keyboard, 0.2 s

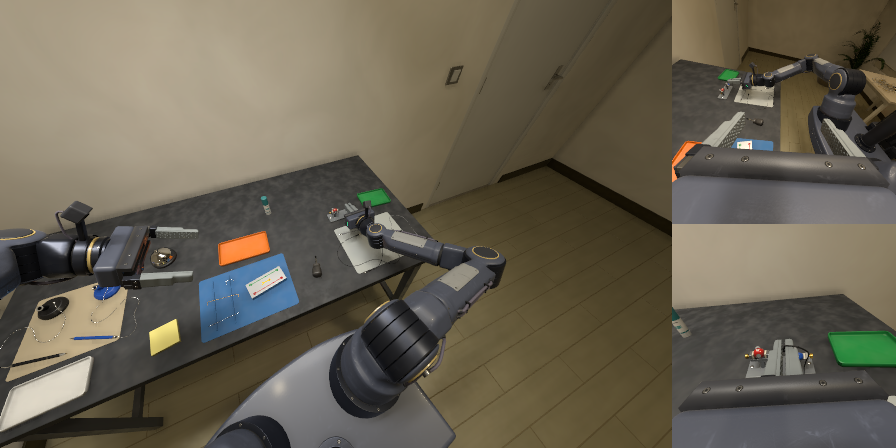R 52 672 668, -40 24 88, 91 0 41, 4. L -297 383 248, 88 39 27, 35 -14 -93, 110. Camera 1552, 0 76 65, 100 0 0

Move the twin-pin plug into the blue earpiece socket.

R> d11 f7 w1 i6 j3 x4
